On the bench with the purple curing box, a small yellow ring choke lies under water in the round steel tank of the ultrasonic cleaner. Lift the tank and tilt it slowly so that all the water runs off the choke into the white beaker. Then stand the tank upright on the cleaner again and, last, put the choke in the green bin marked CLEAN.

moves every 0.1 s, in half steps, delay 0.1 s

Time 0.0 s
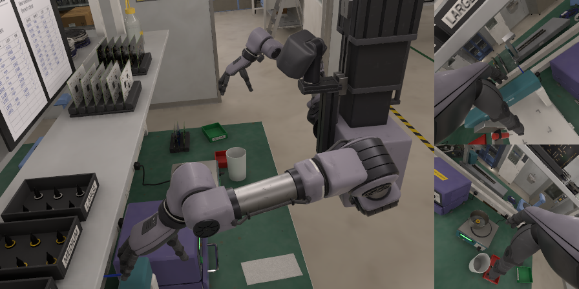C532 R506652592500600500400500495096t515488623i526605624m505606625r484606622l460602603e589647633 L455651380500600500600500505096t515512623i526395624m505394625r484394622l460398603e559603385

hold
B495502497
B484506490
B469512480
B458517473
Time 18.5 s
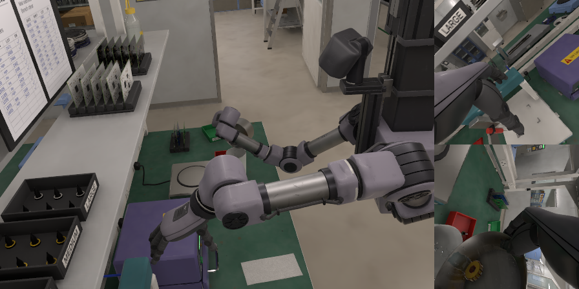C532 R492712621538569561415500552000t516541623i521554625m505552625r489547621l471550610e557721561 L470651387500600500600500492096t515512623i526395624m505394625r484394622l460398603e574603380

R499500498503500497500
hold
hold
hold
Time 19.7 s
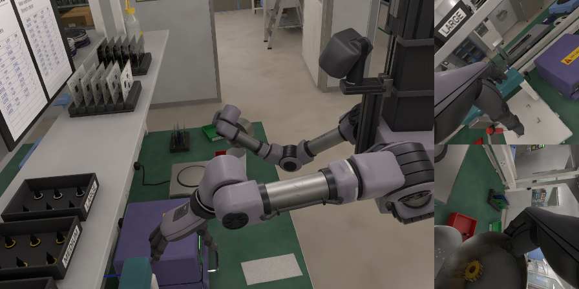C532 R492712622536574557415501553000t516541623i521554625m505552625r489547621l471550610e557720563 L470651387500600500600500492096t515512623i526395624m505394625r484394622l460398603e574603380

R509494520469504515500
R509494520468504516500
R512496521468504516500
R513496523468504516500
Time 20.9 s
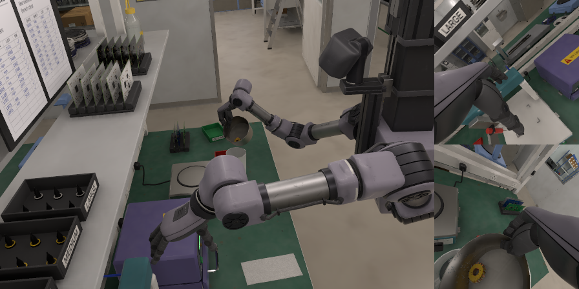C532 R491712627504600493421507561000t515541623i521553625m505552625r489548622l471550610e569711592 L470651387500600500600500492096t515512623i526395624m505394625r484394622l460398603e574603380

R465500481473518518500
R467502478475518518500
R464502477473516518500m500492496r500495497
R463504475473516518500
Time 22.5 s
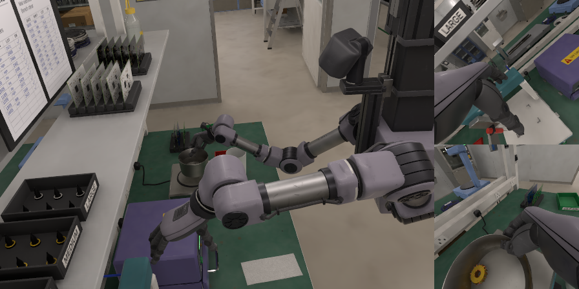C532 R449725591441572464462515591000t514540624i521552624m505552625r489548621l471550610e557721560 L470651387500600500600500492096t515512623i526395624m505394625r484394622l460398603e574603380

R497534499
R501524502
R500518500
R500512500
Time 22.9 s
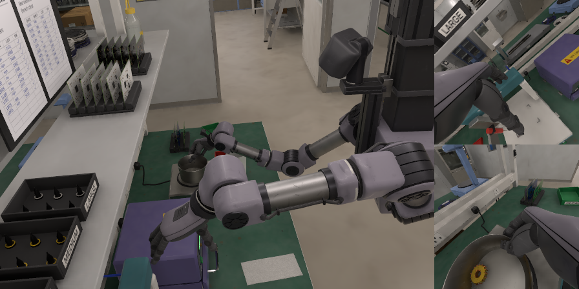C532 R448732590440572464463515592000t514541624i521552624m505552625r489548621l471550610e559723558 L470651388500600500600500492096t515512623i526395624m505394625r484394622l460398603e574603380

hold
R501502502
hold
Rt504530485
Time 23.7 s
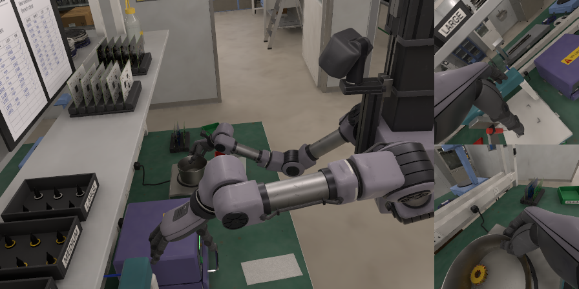C532 R448733590440572464463515592000t515540624i521552624m505552625r489548621l471550610e559724558 L470651388500600500600500492096t515512623i526395624m505394625r484394622l460398603e574603380

Rt499500500i500501500m500501500r500501500
Rt499500500l500501500
Rt500500499i500501499m500501500r500501500l500502500
Rt500500499i500501500m500502500r500502500
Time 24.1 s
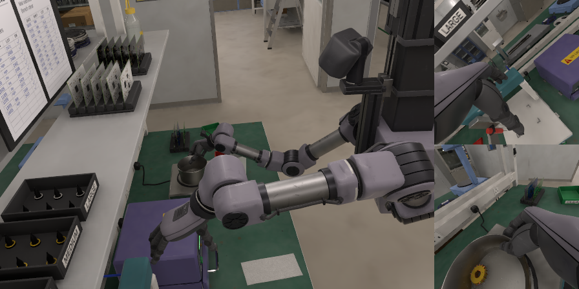C532 R448733590440572464463515592000t515538624i521554625m505553625r489549621l471551609e559724558 L470651388500600500600500492096t515512623i526395624m505394625r484394622l460398603e574603380

Rt500498499i500504500m500504500r500504500l499504500
Rt500493500i501508501m500509500r499508500l499507500
Rt500491500r499508500l498511500
Rt500495501r499510501l499507500
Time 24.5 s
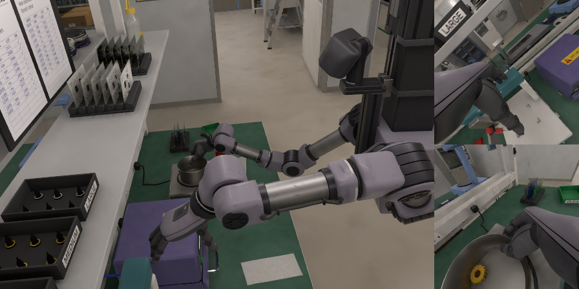C532 R448733590440572464463515592011t515534624i522560625m505559625r489555620l470556609e559724558 L470651388500600500600500492096t515512623i526395624m505394625r484394622l460398603e574603380

Rm500502501l499506500
Ri500501500
Rt500499500i500503500m500502500r500504500l499504500
R500496500m500502500
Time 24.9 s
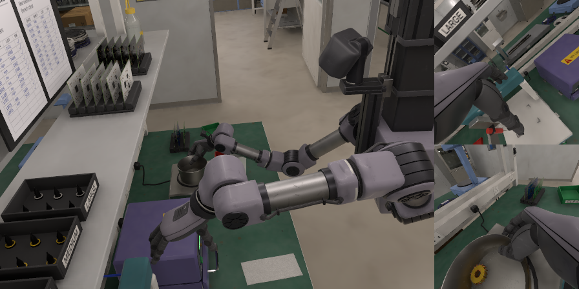C532 R448733590440572464463515592017t515530624i522563625m505563626r488563621l468564609e559724558 L470651388500600500600500492096t515512623i526395624m505394625r484394622l460398603e574603380

R502488499r500502500l500501500
R504476501t500496500i500504500m500504500r500504500l499503500
R505464502t500498500i500502500m500502500r500502500l500502500
R506452498502500499500t500495500i500504500m500505500r500504500l499505500
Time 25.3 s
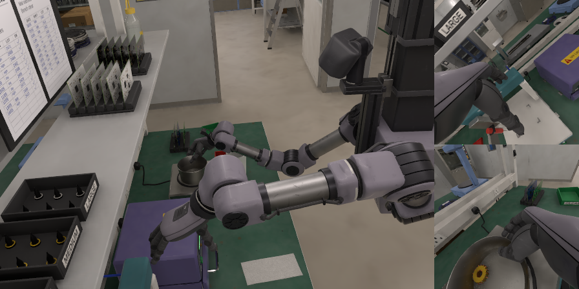C532 R449730590440572464463515592024t515528624i522567625m505566625r487567621l468567609e559723559 L470651388500600500600500492096t515512623i526395624m505394625r484394622l460398603e574603380

R507444489505498496500t500498500i500501500m500502500r500501500l500502500
R506450470509496490500t500495500i500504500m500504500r500504500l499504500
R503458454514496486500t500499500i500502500m500501500r500502500l500501500
R500472441519496482500t500496500i500505500m500504500r500505500l499504500
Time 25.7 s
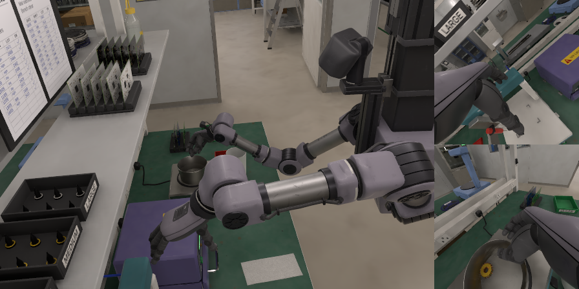C532 R450719586444576467462512592031t515524624i523570625m505570625r487570621l467571610e556720557 L470651388500600500600500492096t515512623i526395624m505394625r484394622l460398603e574603380

R501484438520494480500t500499500i500501500m500502500r500501500l500501500
R501494451515494484500t500495500i500504500m500505500r500504500l499504500
R501498472511498490500t500493500i501506500m500507500r499506500l499506500
R500500487t500490500i501510500m500509500r499510500l498508500
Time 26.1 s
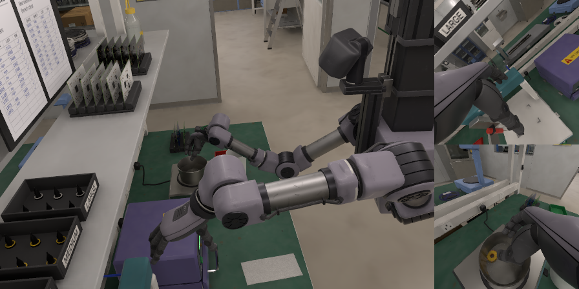C532 R451716575455586475460505592039t515520624i523574625m505574625r487574621l466574610e550717546 L470651387500600500600500492096t515512623i526395624m505394625r484394622l460398603e574603380

Rt500489500i501510500m500510500r499510500l498508500
hold
Rl499504500
R500500500
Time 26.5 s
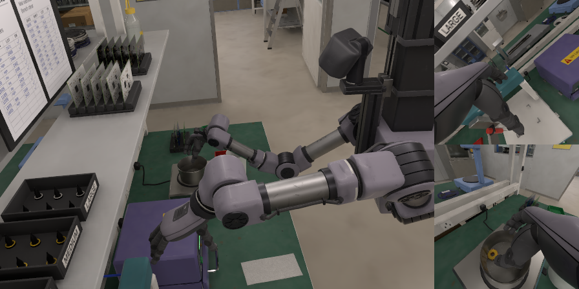C532 R451716574456587477460504592061t514509624i524584625m505585625r486585621l464584610e550716544 L470651388500600500600500492096t515512623i526395624m505394625r484394622l460398603e574603380

Rt500499500i500502500m500498499
Rt501494501i501508501m500484493r501491498l501497500
Rt500487501i501514501m500465475r502472487l505478498
Rt501483499i502516500m500463459r503458464l509457481
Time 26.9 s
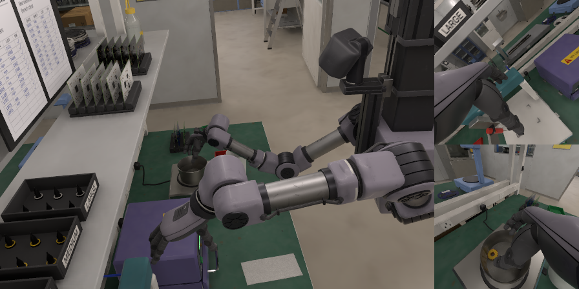C532 R451716574456587477460504592063t515504625i524590626m505575621r486579620l464583610e550716544 L470651388500600500600500492096t515512623i526395624m505394625r484394622l460398603e574603380

Rt500486497i501511498m500478462r502466452l508458460
Rm500492478r501485460l504477455
Rm500497491
Rt500499500m500499494l500500490
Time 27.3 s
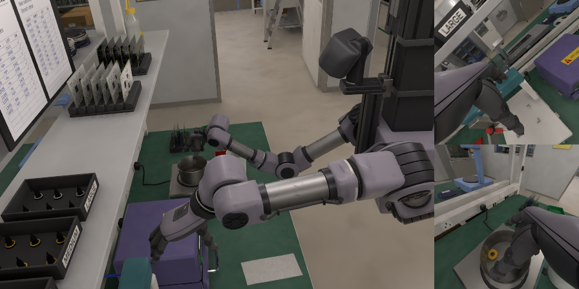C532 R451716574456587477460504592069t515488623i525601626m505544579r489540569l473537567e550716544 L470651388500600500600500492096t515512623i526395624m505394625r484394622l460398603e574603380

Rm500500496l500500496
Rt500509502i500500499
R500502500t501513502i500497500l500501498
R500504500501498497500t500511501i499494500
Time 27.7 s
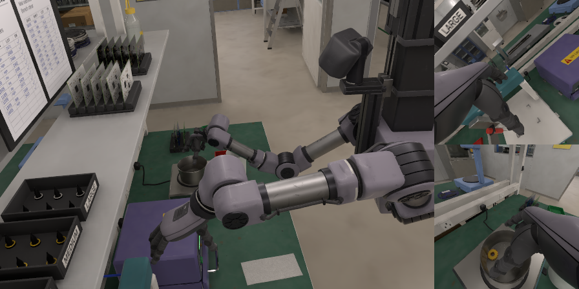C532 R451716574456587477460504592063t515492624i525598627m505543574r489540566l473537560e550716544 L470651388500600500600500492096t515512623i526395624m505394625r484394622l460398603e574603380

R497506499t500509500i500495499
R497506499501500497500t500509499
R497508499501500496500t500510500i500495499
R497508499501500496500t500511500i499493500
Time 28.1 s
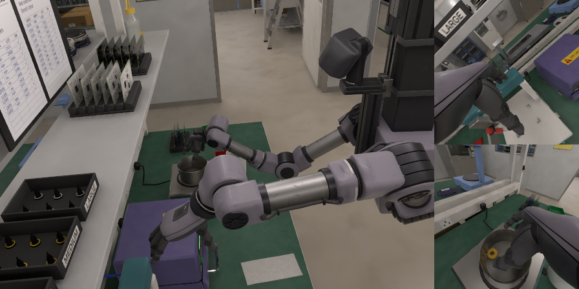C532 R451718574458588477460504591046t515506624i525591626m505543574r489540566l473538559e550716543 L470651388500600500600500492096t515512623i526395624m505394625r484394622l460398603e574603380

R497508499503500497500t500511500i499490499
R497508499503500497500t500503500i499490500
R497508499501500496500t500501500i499490500
R497506499501500496500t500501500i500495500
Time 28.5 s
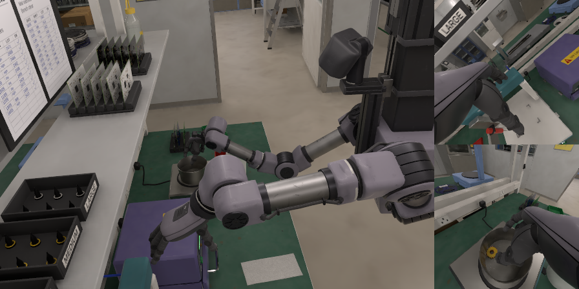C532 R450720574460589478460504591031t515515624i523580626m505543574r489540566l473538559e549715543 L470651387500600500600500492096t515512623i526395624m505394625r484394622l460398603e574603380

R497508499503500497500t500501500i500497500
R497508499t500503500i500499500
R498506501501500497500i500494499m500500499r500500499
R500504500t499500500i500499500m500501500
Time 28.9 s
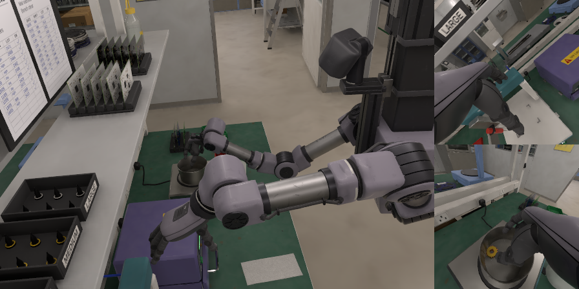C532 R450721574462590479460504592027t515517625i523575626m505543574r489540566l473538559e549714542 L470651387500600500600500492096t515512623i526395624m505394625r484394622l460398603e574603380

Rt500501500m500501500
Rm500500501
Rr500500501
hold
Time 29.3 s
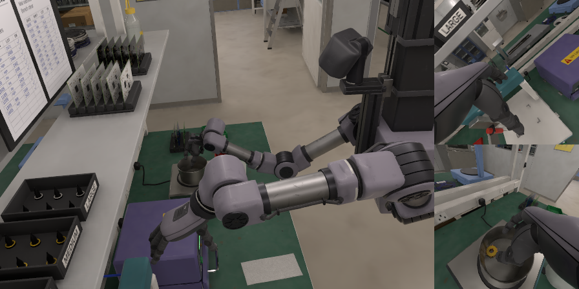C532 R450721574463591479460504592026t515518625i523574626m505544575r489540566l473538559e548714542 L470651388500600500600500492096t515512623i526395624m505394625r484394622l460398603e574603380

R497502499m500500499
R495510498
R494520494
R490534491
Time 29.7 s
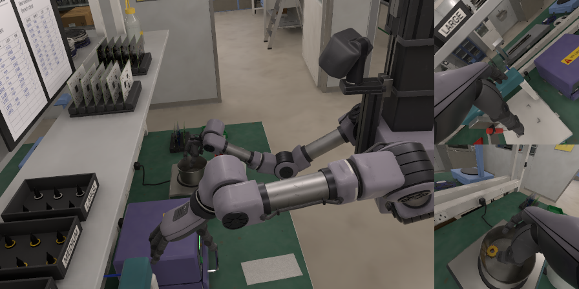C532 R449723574463591479460504591026t515518625i523574626m505544574r489540566l473538559e548714542 L470651388500600500600500492096t515512623i526395624m505394625r484394622l460398603e574603380

R486542490
R487544492
R489544493
R492540495
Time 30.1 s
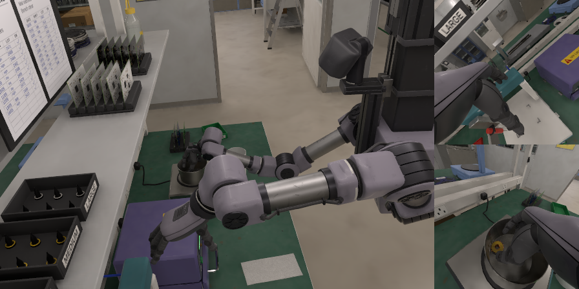C532 R446732572463591479460504591026t515518625i523574626m505544574r489540566l473538559e549715541 L470651388500600500600500492096t515512623i526395624m505394625r484394622l460398603e574603380

R492534495
R494528496
R497520499t500501500i500499500
R500512500
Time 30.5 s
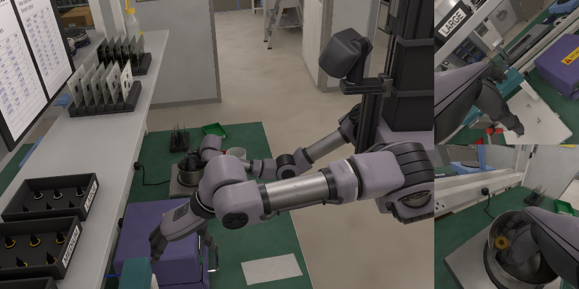C532 R445739571463591479460504591026t515518625i523574626m505544574r489540566l473538559e550716540 L470651388500600500600500492096t515512623i526395624m505394625r484394622l460398603e574603380

R500506500
hold
hold
Rt500501500i500498500
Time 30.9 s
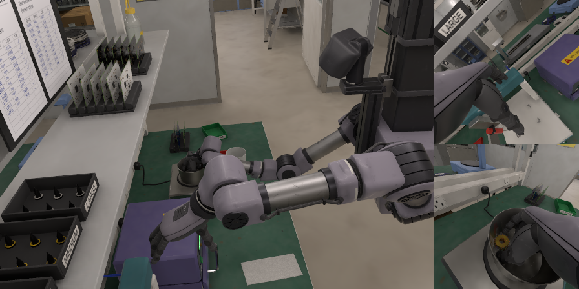C532 R445740571463591479460504591025t515519625i523573626m505544574r489540566l473538559e550717540 L470651388500600500600500492096t515512623i526395624m505394625r484394622l460398603e574603380

Rt500505500i500495500
Ri500494500
Rt500505500i500494500
Rt500505500i500494500
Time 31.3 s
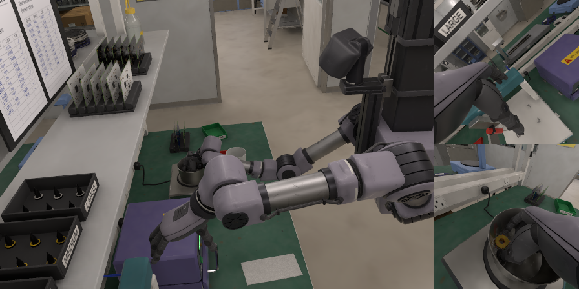C532 R445740571463591479460504591019t515523625i522569626m505544574r489540566l473538559e550717540 L470651388500600500600500492096t515512623i526395624m505394625r484394622l460398603e574603380

Rt500503499i500496499r500500499
Rt500507498i499493497m500500498r500500498l500500499
Rt501512497i499489496m500500497r500500497l500500497
Rm500500497r500500497
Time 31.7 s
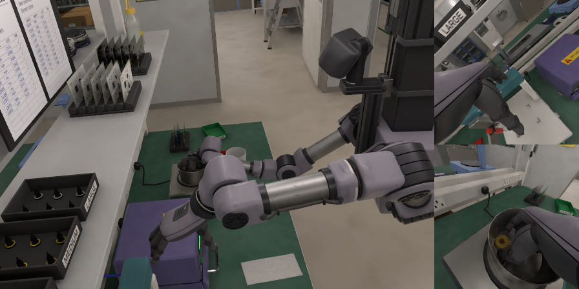C532 R445740571463591479460504591017t514523624i522567625m505544573r489540565l473538559e550717540 L470651388500600500600500492096t515512623i526395624m505394625r484394622l460398603e574603380

R501496502m500500497r500500497
R501492502m500500497r500500497l500500498
R503484503t503511498m500500497r500500497l500500498
R505476502m500500497r500500497l500500498
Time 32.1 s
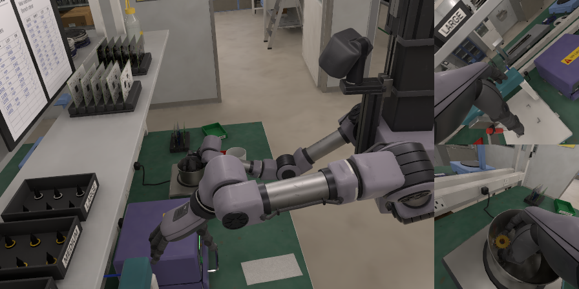C532 R445739571463591479460504592016t514524624i522567625m505544569r489540561l473538556e550717540 L470651388500600500600500492096t515512623i526395624m505394625r484394622l460398603e574603380

R508462504498500505500m500500497r500501497l500501498
R508448504496500508500
R508442505495500510500m500500497r500501498l500501498
R508440505493500515500
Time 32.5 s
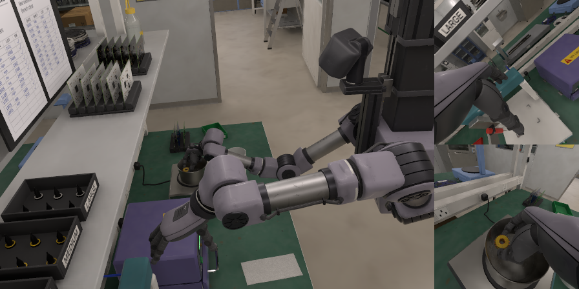C532 R447730572459589478460504591016t515524624i522567625m505544566r488541558l473539553e550717541 L470651388500600500600500492096t515512623i526395624m505394625r484394622l460398603e574603380

R508442504490502520500
R505448502489502523500m500501499r500501499l500501498
R503462503490500520500
R503476503494500513500
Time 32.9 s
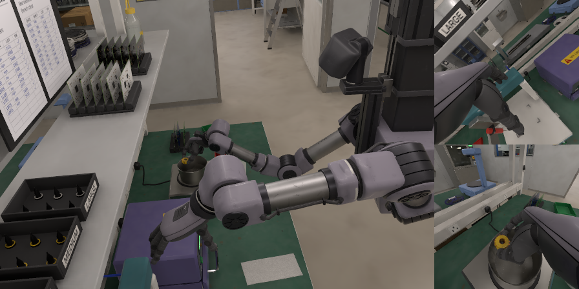C532 R447717572446580473460504592017t515524624i522567625m505544563r488542556l472539551e552719543 L470651387500600500600500492096t515512623i526395624m505394625r484394622l460398603e574603380

R503488501496500508500
hold
hold
hold
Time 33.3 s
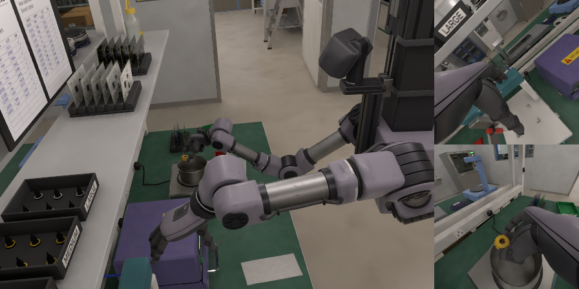C532 R448715572442576471460505591017t515524624i522567625m505545563r488543556l472540551e553720544 L470651387500600500600500492096t515512623i526395624m505394625r484394622l460398603e574603380

B500499500
B501494500
B501485500
R499498503 B501476499
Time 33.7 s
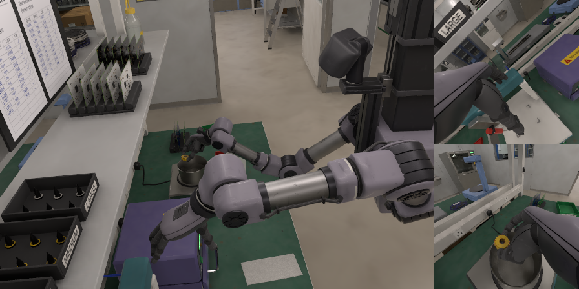C532 R448715574443576471460505591017t515524624i522567625m505545563r488543556l472540551e553720545 L470651389500600500600500492096t515512623i526395624m505394625r484394622l460398603e574603381

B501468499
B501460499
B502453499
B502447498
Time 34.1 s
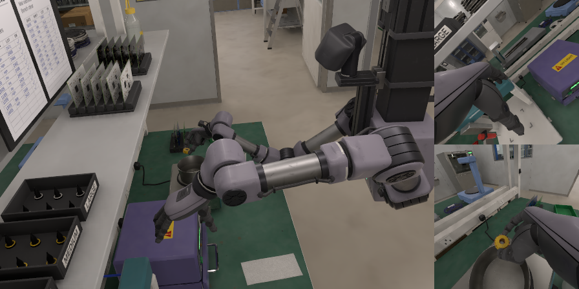C532 R448715589442576471460505592017t515524624i522567625m505545563r488543556l472540551e554720558 L470651404500600500600500492096t515512623i526395624m505394625r484394622l460398603e574603394

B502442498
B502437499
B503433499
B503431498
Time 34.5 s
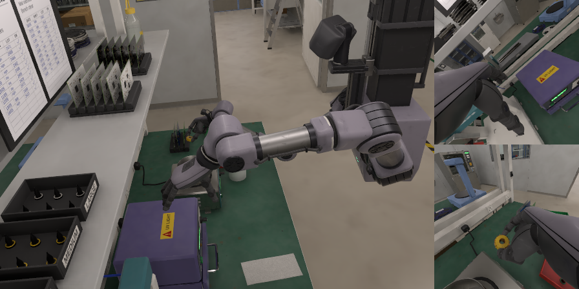C532 R450715616442576471460504592017t515524624i522567625m505545563r488543556l472540551e555720583 L471651431500600500600500492096t515512623i526395624m505394625r484394622l460398603e575603419

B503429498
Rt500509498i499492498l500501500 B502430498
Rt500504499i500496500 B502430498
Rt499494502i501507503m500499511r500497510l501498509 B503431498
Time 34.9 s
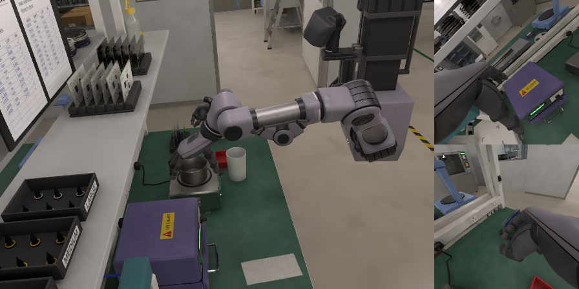C532 R452715647442576472461505592001t516535622i521556622m505545563r488543556l472540551e557720614 L472651462500600500600500491096t515512623i526395624m505394625r484394622l460398603e576603450

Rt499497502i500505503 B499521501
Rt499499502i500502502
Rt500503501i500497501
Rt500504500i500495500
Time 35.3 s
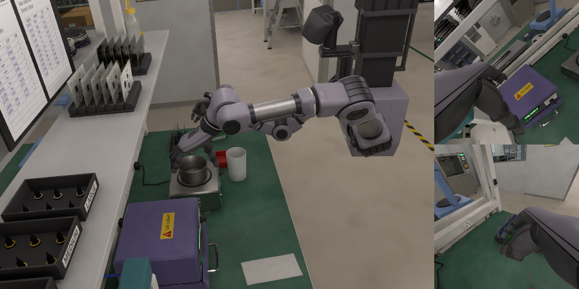C532 R451716644442576470460506592004t515533624i522560626m505544574r489540566l473538559e557720621 L471650460500600498600500491096t515512623i526395624m505394625r484394622l460398603e575603457

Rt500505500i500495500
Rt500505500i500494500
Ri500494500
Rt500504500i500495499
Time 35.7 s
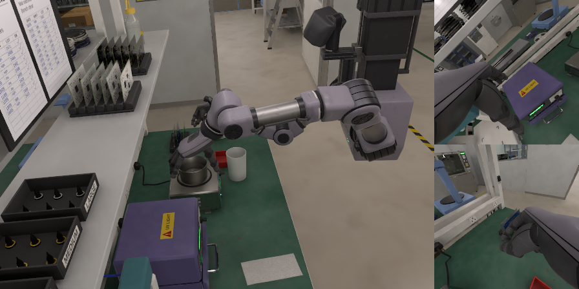C532 R452715644442576471461505592000t515538624i521554626m505544574r489540566l473538559e557720615 L472651459500600500600500491096t515512623i526395624m505394625r484394622l460398603e576603451

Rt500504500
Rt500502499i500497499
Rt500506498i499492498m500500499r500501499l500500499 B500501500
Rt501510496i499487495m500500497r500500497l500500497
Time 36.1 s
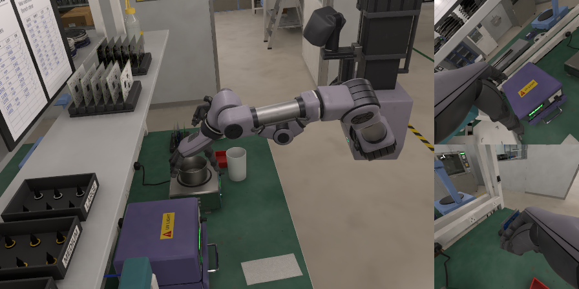C532 R452715645442576472461505592000t515540624i521551626m505544574r489540566l473538559e557720616 L472651460500600500600500491096t515512623i526395624m505394625r484394622l460398603e576603452

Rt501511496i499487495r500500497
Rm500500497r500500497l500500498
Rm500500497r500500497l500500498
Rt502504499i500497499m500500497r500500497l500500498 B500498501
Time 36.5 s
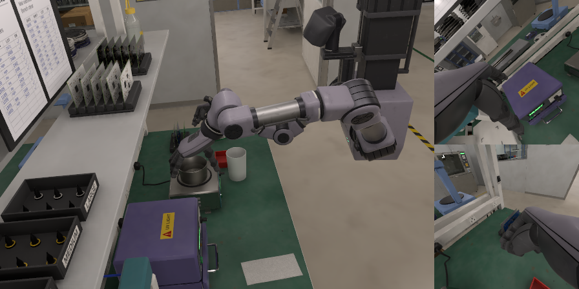C532 R452715645442576472461504592000t513541624i520548625m505544570r489540562l473538556e557720615 L472651460500600500600500491096t515512623i526395624m505394625r484394622l460398603e576603451

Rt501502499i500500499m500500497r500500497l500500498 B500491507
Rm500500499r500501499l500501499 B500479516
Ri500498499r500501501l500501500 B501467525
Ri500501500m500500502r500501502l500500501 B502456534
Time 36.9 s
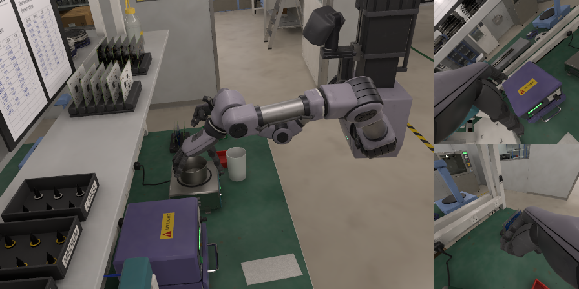C532 R450715645443576470458505591000t513539624i520548625m505544567r489540560l473538554e556720618 L475651461500600500600500494096t515512623i526395624m505394625r484394622l460398603e578603454

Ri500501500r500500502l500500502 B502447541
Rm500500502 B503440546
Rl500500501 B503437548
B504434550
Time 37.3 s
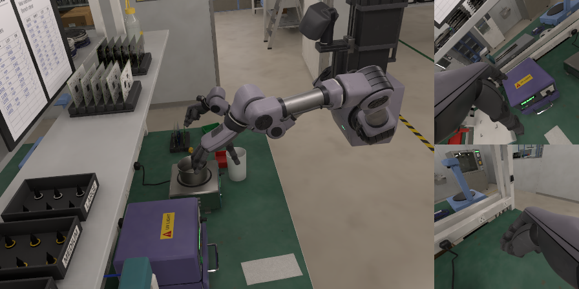C532 R440715646447577463447504585000t513538624i520547625m505544570r489541562l473539556e549720630 L488652466500600500600500507096t515512623i526395624m505394625r484394622l460398603e591603471

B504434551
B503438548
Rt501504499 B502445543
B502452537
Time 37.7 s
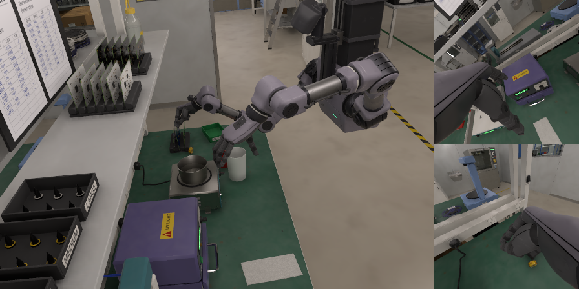C532 R428715645453577456435504576000t513538624i520547625m505544570r489541562l473538556e539720646 L503652474500600500598500522096t515512623i526395624m505394625r484394622l460398603e604603494

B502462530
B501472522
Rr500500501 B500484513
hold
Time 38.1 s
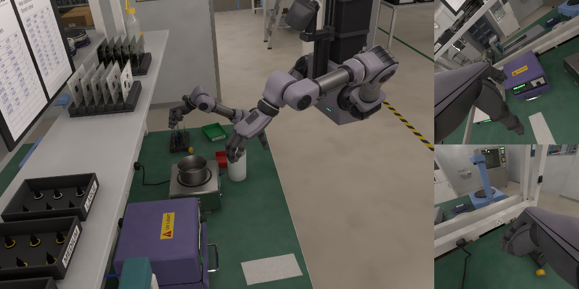C532 R422715643457577452429504570000t513538624i520547625m505544570r489541562l473538556e531720655 L510651479500600500596500530096t515512623i526395624m505394625r484394622l460398603e610603509

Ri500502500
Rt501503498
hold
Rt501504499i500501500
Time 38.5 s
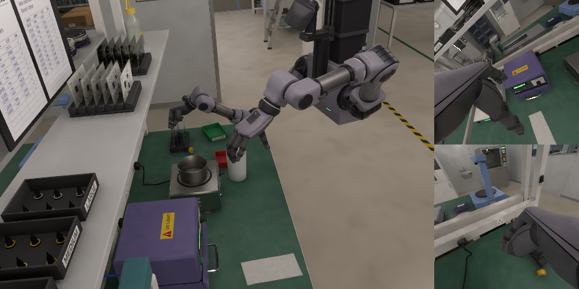C532 R422715643457576452429505570000t513538624i520548625m505544570r489541563l473538556e530720655 L511651479500600500595500530096t515512623i526395624m505394625r484394622l460398603e610603511

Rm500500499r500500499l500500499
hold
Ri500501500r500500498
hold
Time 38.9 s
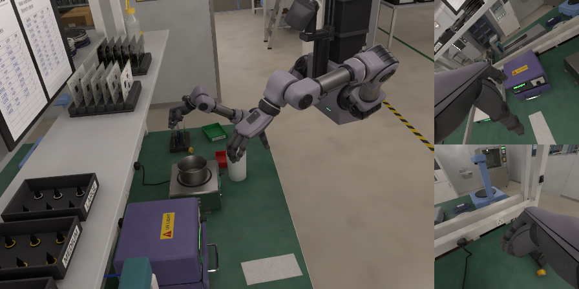C532 R422715643457576452429505570000t513538624i520547625m505544569r489541562l473538556e530720655 L511651479500600500595500530096t515512623i526395624m505394625r484394622l460398603e610603511

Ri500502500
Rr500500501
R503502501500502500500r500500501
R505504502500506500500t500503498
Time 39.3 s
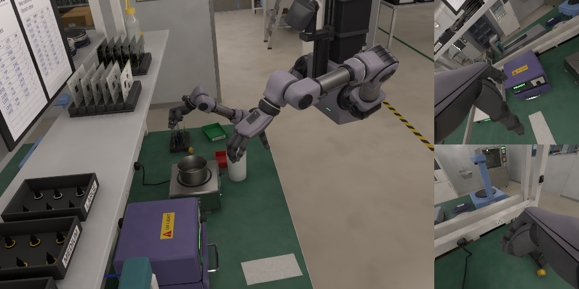C532 R422715643457576452429504570000t513538624i520548625m505544569r489541561l473538555e530720655 L511651479500600500595500530096t515512623i526395624m505394625r484394622l460398603e610603511

R509510507499514498500t500502499i500503501m500500501l500500501
R513516512501522496500t500501499i500505501m500500503r500500502l500499502
R518520515501528496500t501498500i501510502m500500505r500499504l500499504
R521524518501532496500t501496500i501511501
